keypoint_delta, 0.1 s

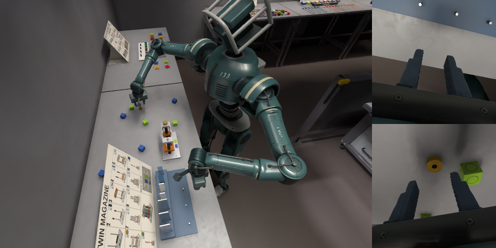R -344 863 982, -15 94 31, -90 0 -43, 48. L 35 772 344, 0 100 0, -19 0 98, 32. Base. Camera 919, -1 74 67, 100 1 0

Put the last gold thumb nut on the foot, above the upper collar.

R497517499503501498501501501 L500500500 B500500500
